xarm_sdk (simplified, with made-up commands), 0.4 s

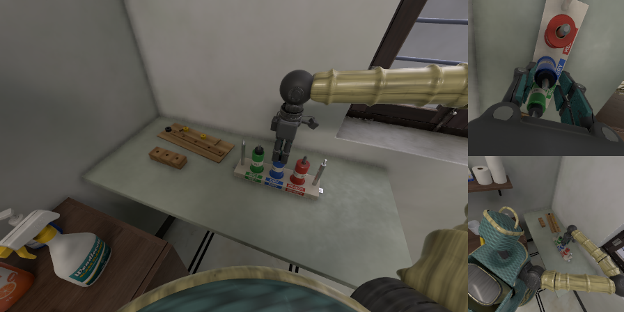R 547 -289 1032, 1 -1 -100, -82 57 -1, 44. Base. Head -13 44. Camera 130 -20 1463, 70 -17 -69, -23 -97 0
arm.set_servo_cartesian([547.3, -288.9, 1032.4, -179.5, -0.2, -125.1])
arm.set_gripper_position(331)
base.move(0.0, 0.0, 0.0)
head.move(-13.4, 43.5)

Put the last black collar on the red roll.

arm.set_servo_cartesian([568.3, -267.4, 1087.5, -179.5, 0.0, -125.7])
